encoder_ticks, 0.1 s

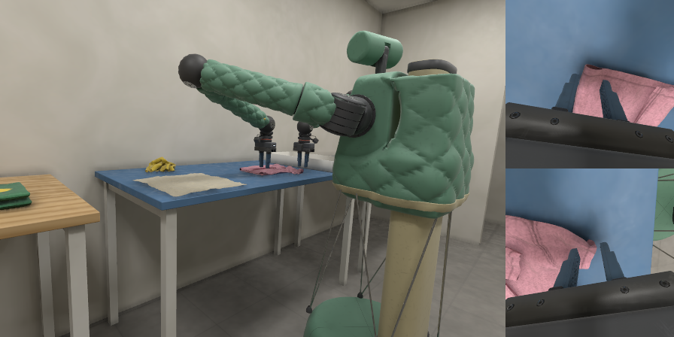R joints 114 43 -121 140 91 -68 1, 492 -128 852, 0 0 -100, -100 0 0, 32. L joints 111 40 -118 131 -87 69 -4, 563 102 853, 0 -1 -100, 100 0 0, 33. Torso joints 550. Base. Camera -431 1152 1040, 71 -69 -14, -69 -72 4
3347,2542,670,3637,3079,1272,2065,32,3310,2508,710,3534,1058,2834,2003,33,550,0,0,2048

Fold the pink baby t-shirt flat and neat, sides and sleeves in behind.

3342,2539,669,3634,3076,1274,2066,35,3307,2508,708,3534,1053,2832,2005,33,550,0,0,2048
